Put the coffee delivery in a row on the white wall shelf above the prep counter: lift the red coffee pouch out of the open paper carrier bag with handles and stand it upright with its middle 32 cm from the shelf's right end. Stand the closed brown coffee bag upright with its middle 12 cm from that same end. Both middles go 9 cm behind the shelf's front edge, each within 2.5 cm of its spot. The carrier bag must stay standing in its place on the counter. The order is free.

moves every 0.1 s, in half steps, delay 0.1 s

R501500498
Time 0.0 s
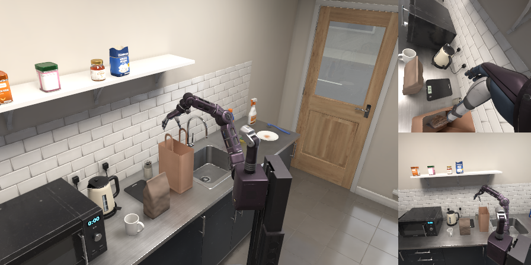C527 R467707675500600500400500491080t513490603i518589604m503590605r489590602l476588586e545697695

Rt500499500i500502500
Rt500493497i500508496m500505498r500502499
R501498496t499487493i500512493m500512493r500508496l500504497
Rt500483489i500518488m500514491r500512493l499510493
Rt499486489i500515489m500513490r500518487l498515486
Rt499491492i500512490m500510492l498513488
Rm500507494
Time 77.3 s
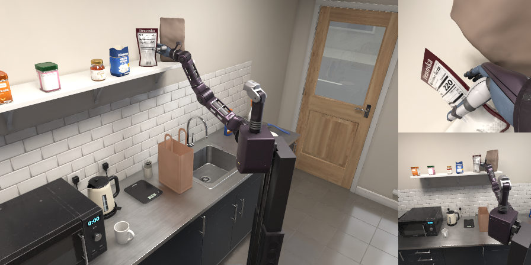C527 R436598719405487473474490596080t513490603i518585606m503589605r489589602l476587586e516666703

R583506495511468515500
R587508488513464516500
R586506479510470513500e548542554
R587506472505478507500
R581504467498494496500
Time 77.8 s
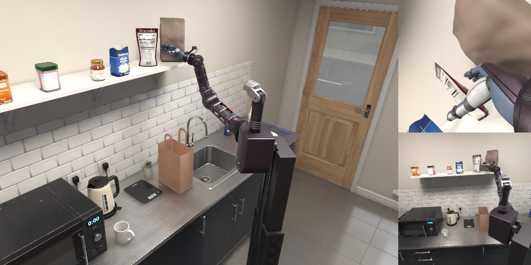C527 R456600717417480448453478585080t513491603i518585606m503589605r489589602l476587586e525679718

R571500463493512484500
R554496467489524480500e517468502
R533496473490524481500e515462497
R517498486492518488500e513470498
hold
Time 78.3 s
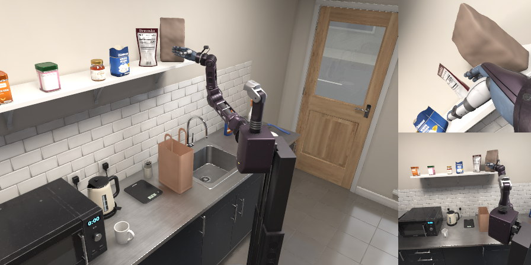C527 R472600710410486458459488591080t513491603i518585606m503589605r489589602l476587586e531675721

R500498500498502499500
hold
hold
hold
hold
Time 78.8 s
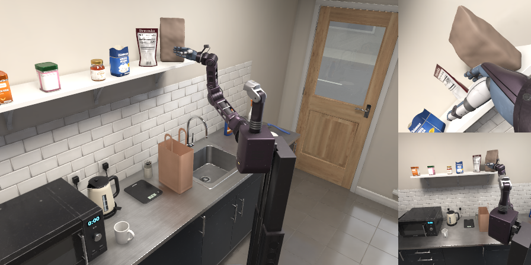C527 R472600710408488462463491592080t513491603i518585605m503589605r489589602l476587586e532673720

R501500496
R498500496
hold
hold
hold
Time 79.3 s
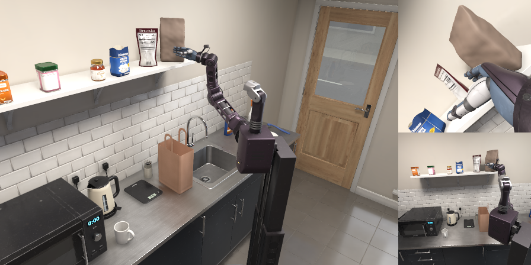C527 R472600710409487462462491592080t513491603i518586605m503589605r489589602l476587586e532673720

R498504477504492501500t500498499i500505498m500504499r500503499l500503498e509504508
R491512458507484504500t500489495i500518490m500511493r500513493l500512490e517508514
R482522438510478503500t502483490i500517490m500515490r500516490e520514517
R473534421513472503500t501485491i500515491m500513491e508520512
R465546409513468500500t499492494i500509493e495526506
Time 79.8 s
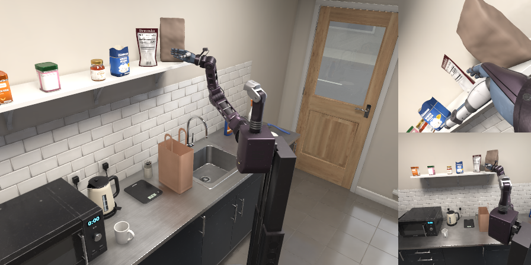C527 R470604700414488451452485587080t514478598i518600599m503600598r489602595l477596580e534675722

R458554401513468498500i500504497
R456558401512470495500m500501500l499503497
R454562403511472493500
R454566406511474491500l499503497
R455568408511478491500l499503497
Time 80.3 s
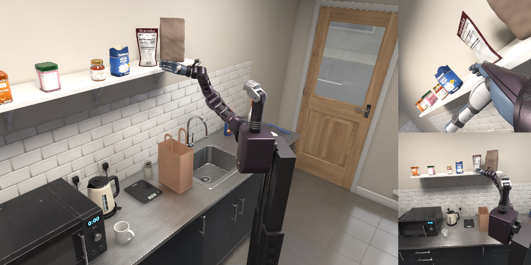C527 R458619675430497429431480569080t512473594i518605594m503606595r489606592l476598578e530680721

R455570408512480489500l499503497
R453572410512480489500l499503497
R452574411512480489500
R452576411512482489500
R454576413512484489500e463512466
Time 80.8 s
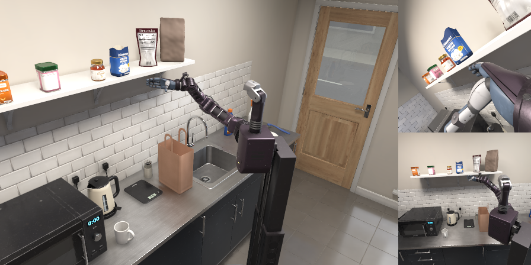C527 R446638652445511417417481553080t512473594i518605594m503606595r489606592l475602574e520685715

R455578414513484490500
R455576417513486490500
R455580414515486489500
R457580415513486490500
R457582415513486490500
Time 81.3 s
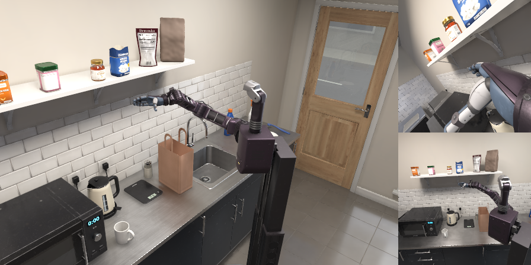C527 R433660630458526413409484539080t512473594i518605594m503606595r489606592l475602574e509690704

R458582417512488492500
R461582419514488493500e469518444
R461586419512488495500e470518440
R462584418514488496500e471518433
R462586418513490498500e475522431
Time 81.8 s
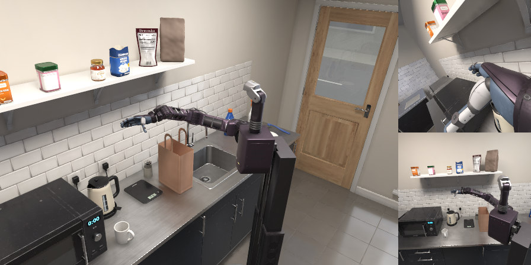C527 R422682610471538412404486526080t512473594i518605594m503606595r489606592l475602574e500695690

R464588419511490499500
R466588420510490501500
R470588421510490501500
R473580427509492502500
R478568439507494504500
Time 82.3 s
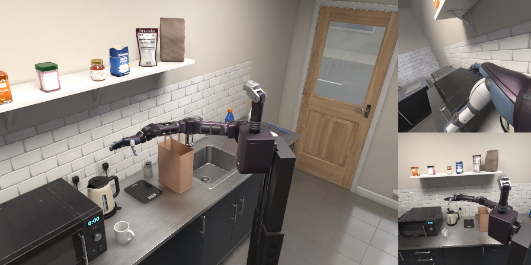C527 R412706589480547414402485515080t512473594i518605594m503606595r489606592l475602574e494701670

R487552454505496504500
R492536469503498503500
R496518483
hold
hold
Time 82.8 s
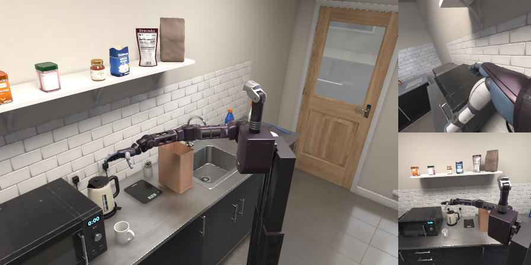C527 R408716581481549415402483512080t512473594i518605594m503606595r489606592l475602574e493706656

hold
hold
R504498498
R506498500
hold
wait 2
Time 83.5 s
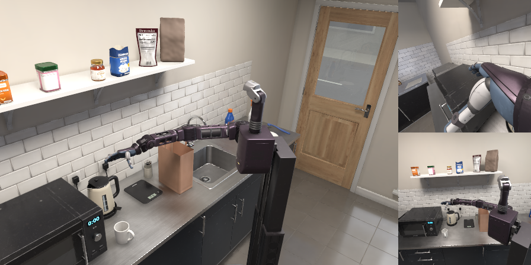C527 R409716581481549415402483512080t512473594i518605594m503606595r489606592l475602574e493706656

hold
R504502498
R504510498e499506502
R504520498e499514502
R501526498e500526500
R501532498e501536498
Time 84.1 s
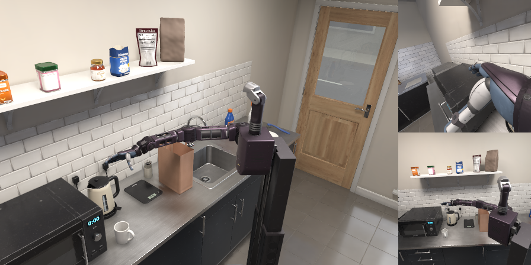C527 R409719581481549415402483512080t512473594i518605594m503606595r489606592l475602574e493707656

R504542498e500544500
R504548498e500546500
R504552498e500548500
R503548497e501548498
R503546497e501548498
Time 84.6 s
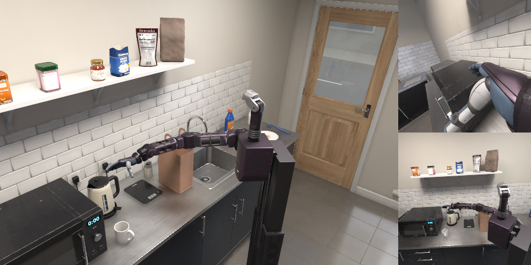C527 R409731581481549415402483512080t512473594i518605594m503606595r489606592l475602574e493718656

R504544498e500546500
R504540498e500542500
R504536498e500538500
R503536497e500538497
R503540497e498542499
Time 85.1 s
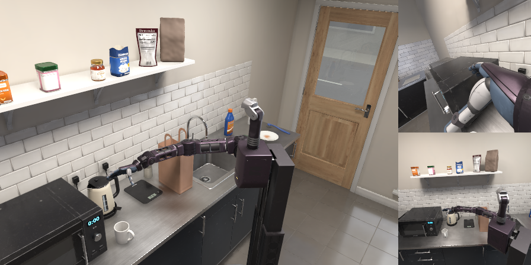C527 R409742581481549415402483512080t512473594i518605594m503606595r489606592l475602574e493730656

R503544497e500544500
R504546498e500546500
R504538498e500542500
R504536498e500540500
R504536498e500540500
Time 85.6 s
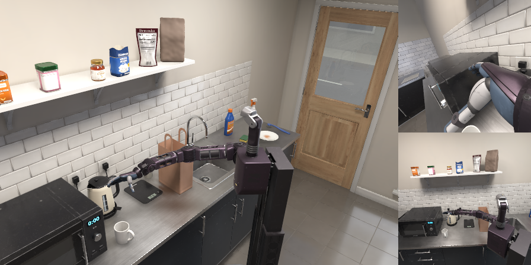C527 R409753581481549415402483512080t512473594i518605594m503606595r489606592l475602574e493741656

R503538497e500538500
R503542497e500542500
R503546497e500546500
R503546500e500548500
R503540500e500544500
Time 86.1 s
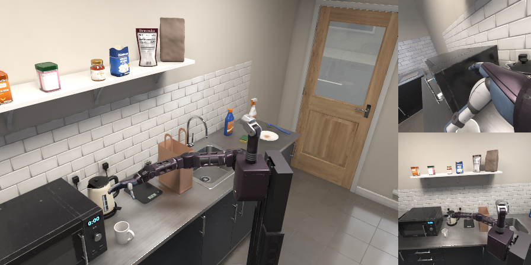C527 R409765581481549415402483512080t512473594i518605594m503606595r489606592l475602574e493752656

R504540498e500542500
R503538497e500540500
R503542497e501544498
R503540497e500542500
R504544498e500544500
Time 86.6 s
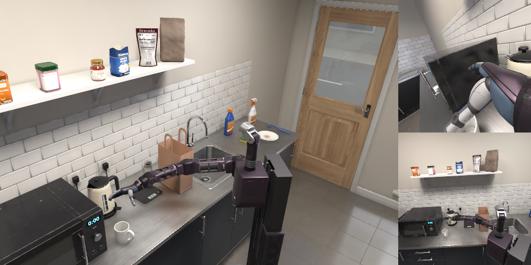C527 R409776581481549415402483512080t512473594i518605594m503606595r489606592l475602574e493763656

R503536500e500538500
R503532500e500534500
R503530497e500532500
R503538497e500540500
R503542497e500544500
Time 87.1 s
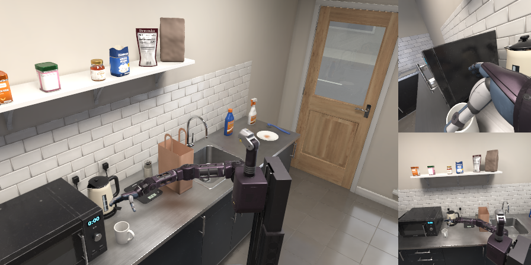C527 R409785581481549415402483512080t512473594i518605594m503606595r489606592l475602574e493773656

R503538500e499542502
R503526500e498536499
R504518498e500524500
R504512495e500514497
R503506497e501508498
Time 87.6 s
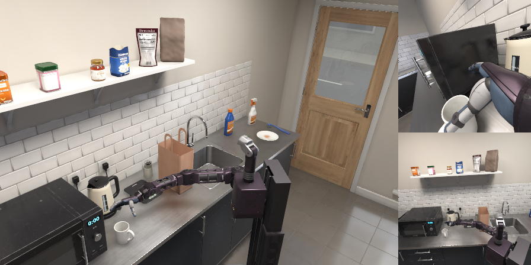C527 R409793581481549415402483512080t512473594i518605594m503606595r489606592l475602574e493782656

hold
hold
hold
R502518491
R502538483
R501550480
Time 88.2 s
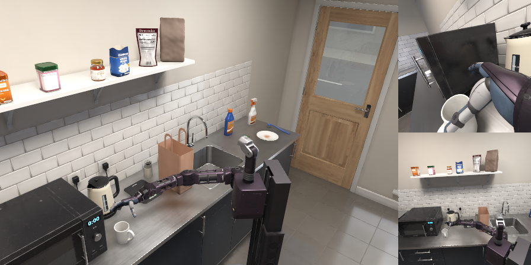C527 R409795581481549415402483512080t512473594i518605594m503606595r489606592l475602574e493784656

R501550480
R500550482
R502552483
R502548486
R502540489
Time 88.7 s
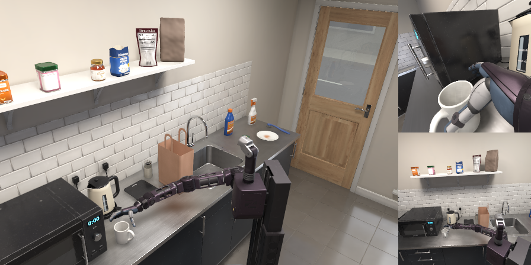C527 R408808576481549415402483512080t512473594i518605594m503606595r489606592l475602574e495790648

R502526494
hold
hold
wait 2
Rt500504503i500492505m500495504r500495504l501495505
Rt500505503
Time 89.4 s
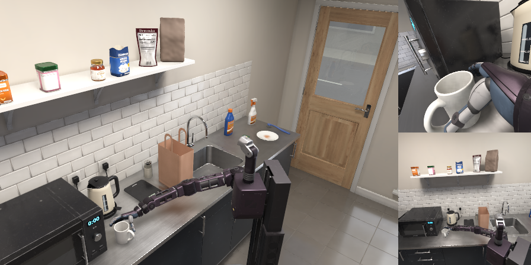C527 R408814575481549415402483512080t512473594i518605594m503606595r489606592l475602574e496793645

Ri500492505m500494504
Ri500494504m500494504r500495503l500495504
Rt500502501i500495503m500494503r500495503l500495504
Rt500502501i500494503m500494503r500495503
Rt500503502i500493503m500494503r500495503l500495504
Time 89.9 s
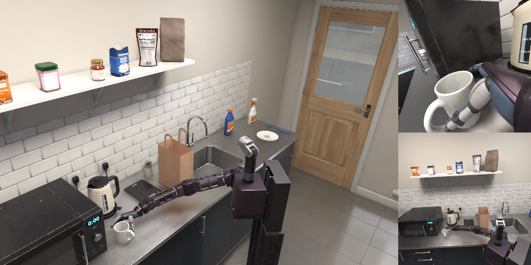C527 R408814575481549415402483512080t512479597i518595601m503597601r489598597l476594581e496793645

Rt500504503r500495503l500495503
Rt500504502i500496502m500496502r500495503l500496503
Rt500504502m500495501r500495502l500496503
Rt500505502i500498501r500495501
Rt500505503i500494501m500496501r500495500l500497502
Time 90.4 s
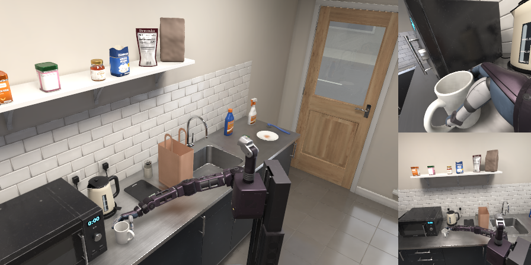C527 R408814575481549415402483512080t512484600i518588605m503590605r489591602l476588585e496793645

Ri500495500m500494500r500494500
Rt501504502i500496500r500494500
Rt501505502i500496500m500495500r500494500l500497502
Rt500505501i500495500m500494500r500494500l500496502
Rt500504501i500498500r500494500
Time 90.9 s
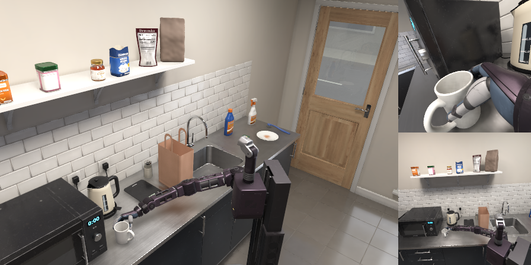C527 R408814575481549415402483512079t513490603i518581605m504582605r490582602l476585588e496793645

Rt500498499i500501500m500495500r500494500l500497501
Rm500495500r500494500l500497501
Rt500509502i500495501m500499500r500497500l500494502
Rt500516503i500492501m500498500
Rt500521504i500490501m500497500
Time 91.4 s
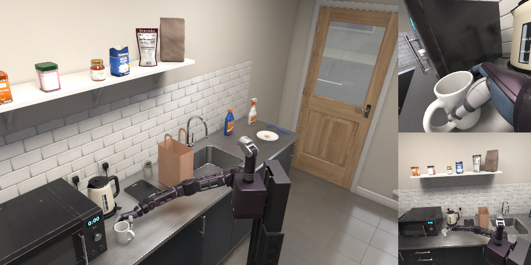C527 R408814575481549415402483512076t513490603i518581605m503577605r490573602l477579590e496793645

Rm500494500
Rt500517503i500490501
hold
Rt499516502i500489501
hold
hold
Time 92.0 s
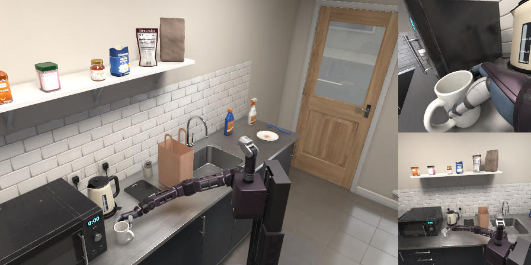C527 R408814575481549415402483512073t513494605i518580605m503578605r490573602l477575591e496793645

R506492505
R509486511e493488533
R514486520
R520486525t503516503
R522492527
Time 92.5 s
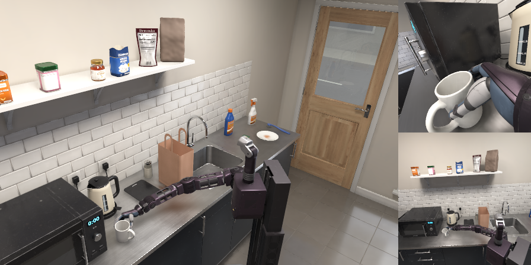C527 R409812577481550415402483512073t510493604i518580606m503578605r490573602l477575591e495792651

R522490527
R522494527
R522498527t504517503i499491501
R520502525
R520504523
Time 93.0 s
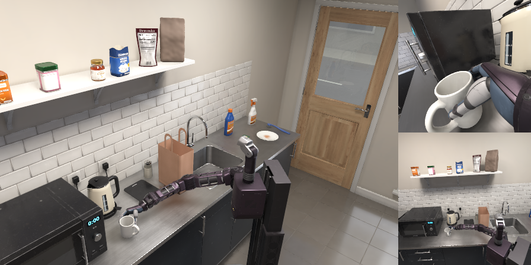C527 R414812585481550415402483512073t511493604i517579606m503577605r490573602l477575591e496796663

R516508519
R512510513
hold
hold
hold
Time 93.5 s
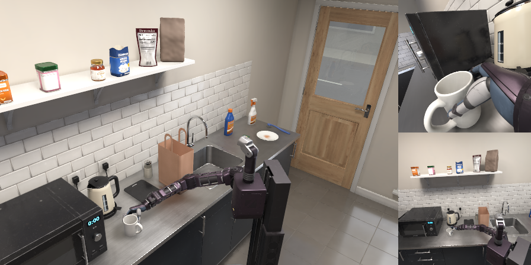C527 R417814589481549415402483512073t513493604i517580606m503577605r490573602l477575591e498800669

hold
hold
R503500497t501508502i500495501m500497500
Rt499500500i500499500m500500501
Rt500498499i500502500m500502500r500502500l501500500
Rt500497499i500503500m500504500r500505500l500504499
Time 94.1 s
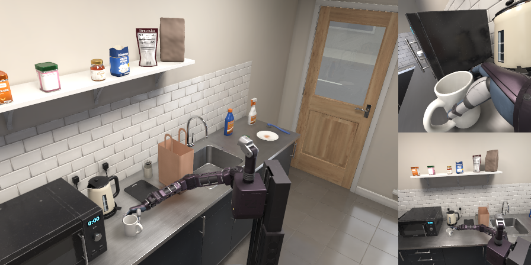C527 R417814589481549415402483512075t513491604i517580606m503578606r490573602l477575591e498800669

Rt500492496i500510498m500516498r500516500l500513494
Rt500484491i500520490m500521493r500524494l499522486
Rt502487492r500521494l500518488
Rt499492495i501512493m500511494r500512494
Rt499498498m500506497r500507496
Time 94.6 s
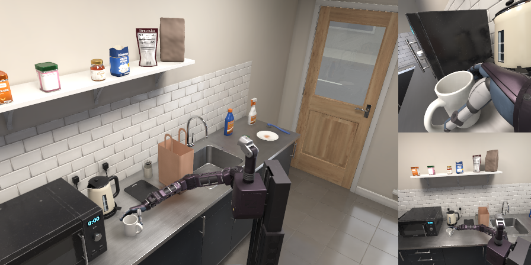C527 R417814589481549415402483512080t514477596i517600597m503599600r489598597l477595580e498800669

Ri501501499l499503497
hold
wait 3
R502500501
hold
hold
